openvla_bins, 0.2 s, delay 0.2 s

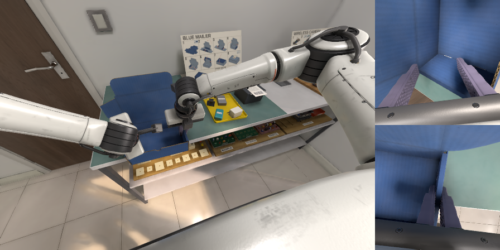R -20 31 555, -8 45 89, 96 -21 19, 9. L -219 40 508, -30 6 95, 38 92 6, 79. Base. Head -17 49. Camera 1324, 0 -66 -75

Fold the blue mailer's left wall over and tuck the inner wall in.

132 127 129 128 128 128 14 124 129 127 128 128 128 157 128 128 128 128 128
